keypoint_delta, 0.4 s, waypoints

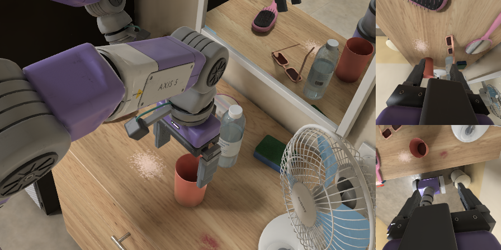R 41 659 469, 0 100 0, 68 0 -74, 94. L -39 841 799, 42 83 -37, 79 -13 60, 64. Camera 988, 6 77 63, 100 -7 0

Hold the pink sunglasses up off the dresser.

R500500500 L522553502511493526546480490
